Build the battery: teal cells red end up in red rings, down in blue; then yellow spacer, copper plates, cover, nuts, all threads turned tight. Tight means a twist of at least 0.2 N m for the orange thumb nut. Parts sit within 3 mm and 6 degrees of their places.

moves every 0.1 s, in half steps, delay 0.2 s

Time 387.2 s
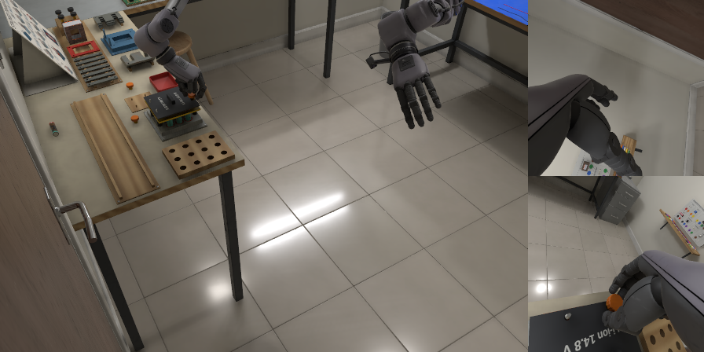C543 R430720579499600499599500490028t515526624i522568625m505568625r489540566l473538559e442638644 L579666472540578451531539587096t515512623i526395624m505394625r484394622l460398603e617646582

R502498499503438500500
R500498500503468500500
hold
R497500500501498502500
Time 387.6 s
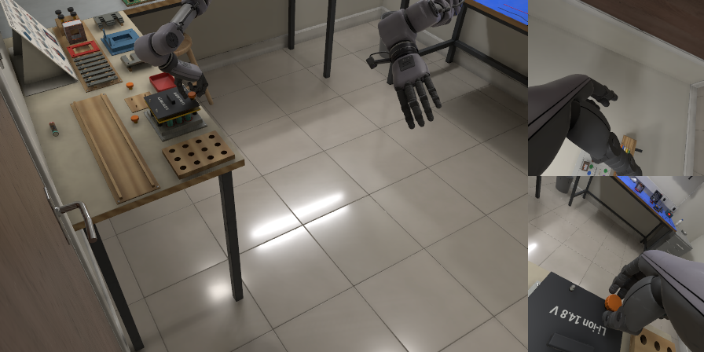C543 R431720579500600500589500545028t515526624i522568625m505568625r489540566l473538559e450645628 L579666472540578451531539587096t515512623i526395624m505394625r484394622l460398603e617646582

hold
hold
R500500500500502500500t500503500i500499500m500497500
R500500500500504500500t500505500i500496500m500495500
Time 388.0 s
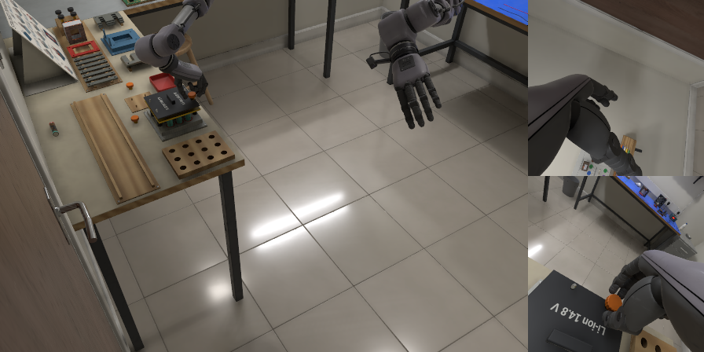C543 R430720579500600500589500546028t515526624i522568625m505568625r489540566l473538559e450646627 L579666472540578451531539587096t515512623i526395624m505394625r484394622l460398603e617646582

R500500500500508500500t500505500m500495500
R500500500500514500500t500505500i500496500m500494500
R500500503500532500500t500499500i500496501m500500499
R500500503500554500500t500502499i500501500m500498499
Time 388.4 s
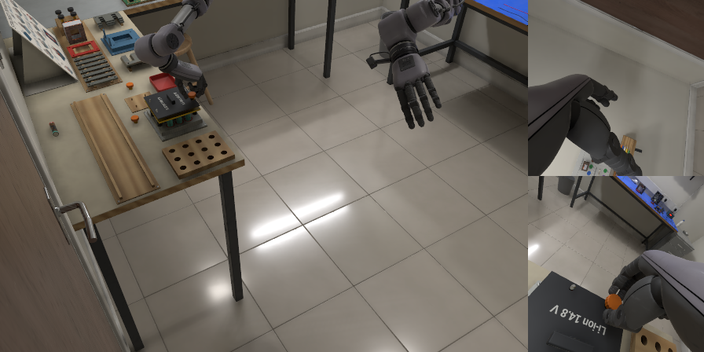C543 R430720579500600500591500541022t515529625i522565625m505565626r489540566l473538559e450645628 L579666472540578451531539587096t515512623i526395624m505394625r484394622l460398603e617646582

R500500503500582500500t501507498i500499499m500496498l500500499
R500500500498604501500t501511497i500498498m500494498r500500497l500500497
R501500502497614500500i500496499
R501500502497616500500r500500497
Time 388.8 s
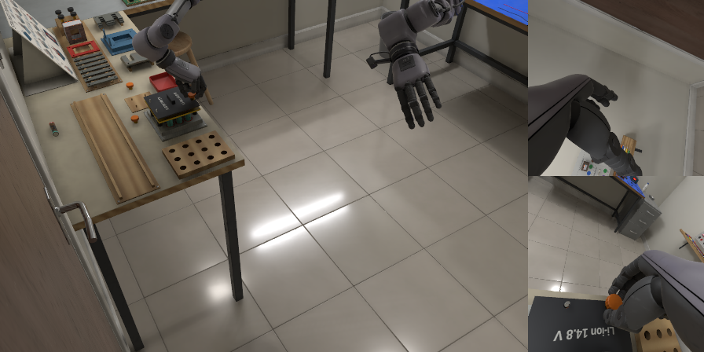C543 R430720579499600501600501494021t515529624i522565625m505564626r489540566l473538559e444641637 L579666471540578451531539587096t515512623i526395624m505394625r484394622l460398603e617646582

R501500502497618500500m500494498r500500497l500500498
R501500502497618500500l500500498
R501500502497608500500t502508498r500500497l500500498
R501500502498600501500r500501497l500501498
